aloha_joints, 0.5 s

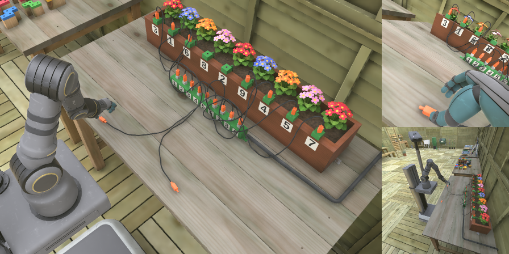R joints 2 24 42 142 43 -30 -11, 356 232 49, -1 31 -95, 100 2 0, 39, tips 12 13 104, 18 65 105, 3 65 105. Torso joints 565. Base. Camera 56 -599 1035, 40 45 -79, 75 -66 0
[0.038, 0.412, 0.726, 2.487, 0.758, -0.528, -0.191, 0.49, 0.012, 0.013, 0.104, 0.018, 0.065, 0.105, 0.003, 0.065, 0.105, 0.565, 0.000, 0.000, 0.000]

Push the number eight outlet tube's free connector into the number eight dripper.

[0.083, 0.577, 0.702, 2.463, 0.487, -0.573, -0.181, 0.31, 0.012, 0.020, 0.104, 0.018, 0.057, 0.105, 0.003, 0.056, 0.105, 0.565, 0.000, 0.000, 0.000]
